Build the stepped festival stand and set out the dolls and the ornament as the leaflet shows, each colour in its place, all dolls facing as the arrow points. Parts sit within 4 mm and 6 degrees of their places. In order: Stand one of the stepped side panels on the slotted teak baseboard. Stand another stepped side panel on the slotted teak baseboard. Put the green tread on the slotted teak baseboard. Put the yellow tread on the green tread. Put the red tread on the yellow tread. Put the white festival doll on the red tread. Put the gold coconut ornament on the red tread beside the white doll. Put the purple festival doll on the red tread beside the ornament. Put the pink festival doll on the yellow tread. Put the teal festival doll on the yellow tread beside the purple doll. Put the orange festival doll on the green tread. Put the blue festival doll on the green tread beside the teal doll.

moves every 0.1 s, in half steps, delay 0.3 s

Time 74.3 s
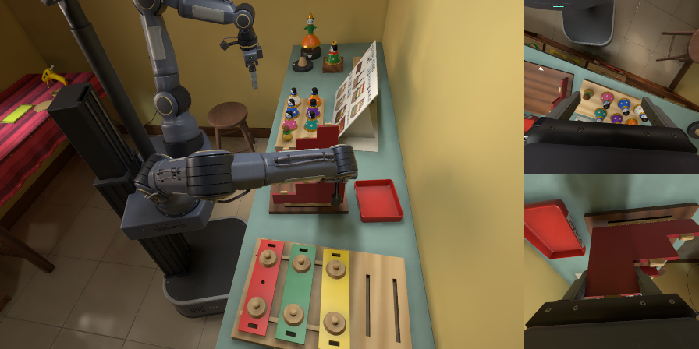C547 R537681411504582556400500507078e465607351 L476652518500600500488500599110e400572524

R496508501
R496508501498500501500
R498508501
R497506499
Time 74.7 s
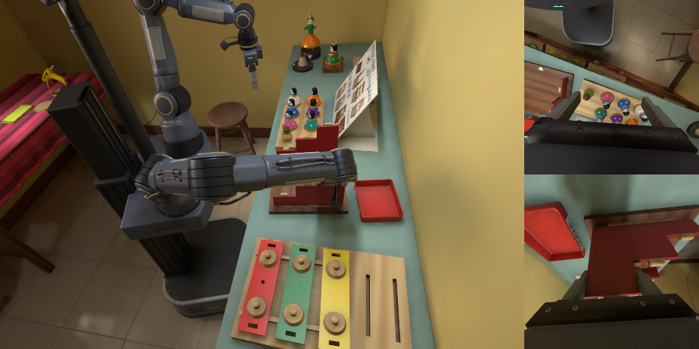C547 R537684411504582556400500507078e466608351 L476652518500600500488500599110e400572524

R497504499
hold
hold
R498502501500500500516
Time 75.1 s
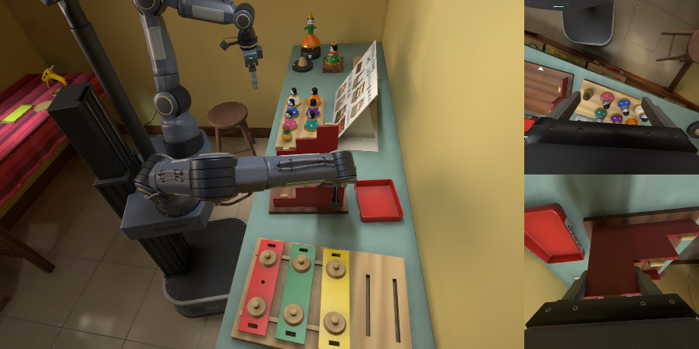C547 R537685411504583556400500507078e466609351 L476652518500600500488500599110e400572524

hold
hold
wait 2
R498498501
R497492497
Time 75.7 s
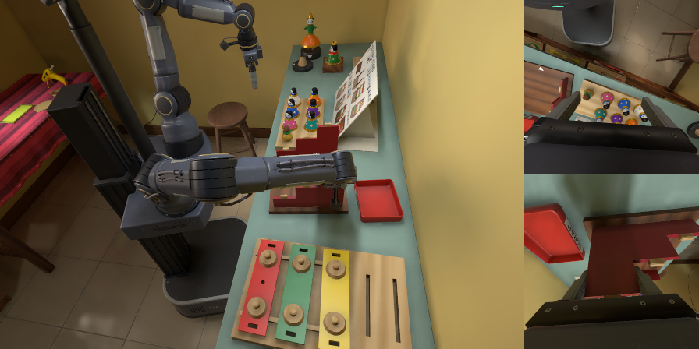C547 R537686411504583556400500507089e466609351 L476652518500600500488500599110e401572524

R496476487
R495460472
R493454458498502501500
R487462445494502500492
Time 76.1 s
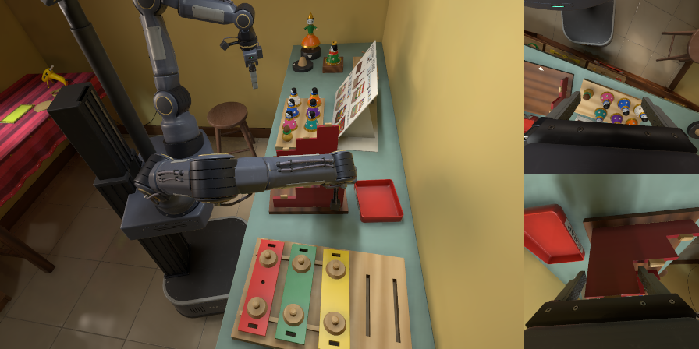C547 R537684409504583556400500507094e465608350 L476652518500600500488500599110e400572524

R477486428487502500500
R467512416484504501500
R457522407480506502500
R451524402476506504500
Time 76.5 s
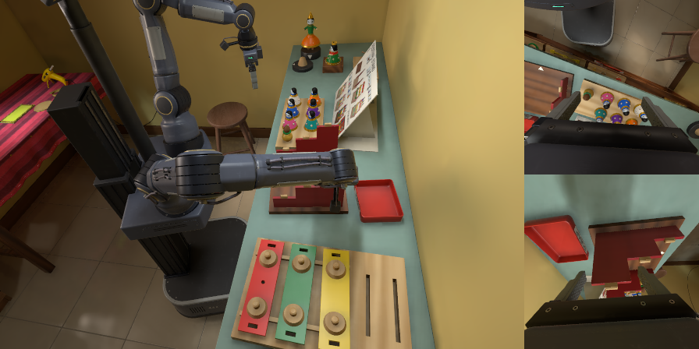C547 R534677397505585552400501509094e459603348 L476652518500600500488500599110e400572524

R448524399476506504500
R450524403478506503500
R450524403478504505500
R450524403478504505500
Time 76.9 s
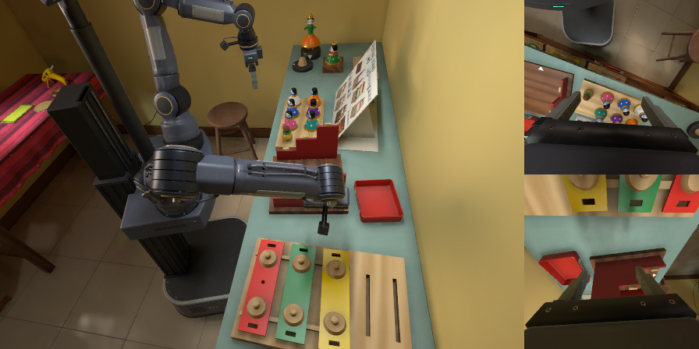C547 R524682376505593537401500513086e450597346 L476652518500600500488500599110e401572524

R450524403478506503500
R449526401476506504500e472492492
R449526401477506506500
R450526405477506506500
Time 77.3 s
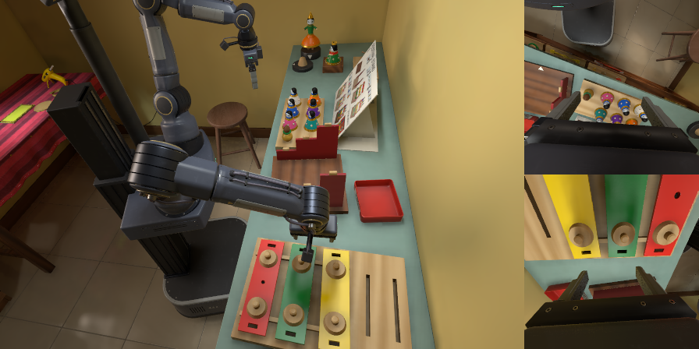C547 R514688355504597522402500517086e443594345 L476652518500600500488500599110e401572524

R456526417478504505500
R464528434482504504500
R476536457
R487538479496500501500
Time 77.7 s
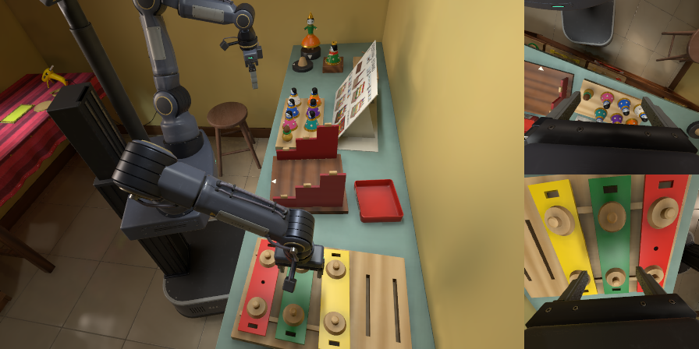C547 R504694334501600505402500521086e439593344 L476652518500600500488500599110e401572524

R496524493
R498506501497500499500
R499498503
hold
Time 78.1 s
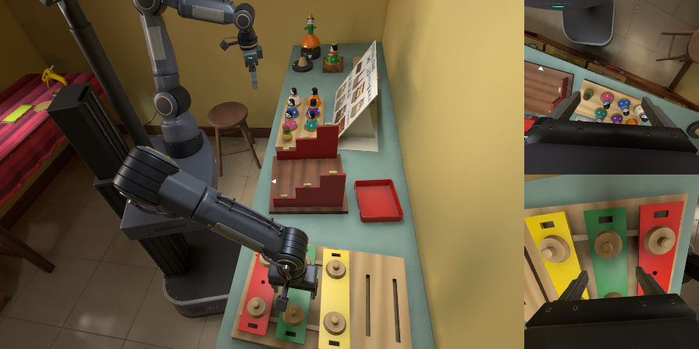C547 R501701328500600501402500522086e440595342 L476652518500600500488500599110e401572524

R498500501
R501512502
R503526501
R503534501
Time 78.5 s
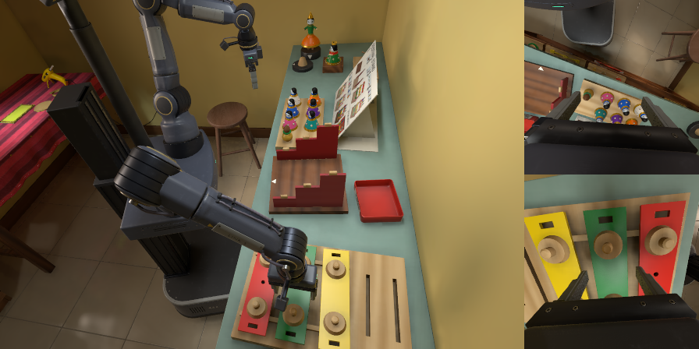C547 R501701328500600500402500522086e440595342 L476652518500600500488500599110e401572524

R501536502500502500500
R499532503
R498522501
hold
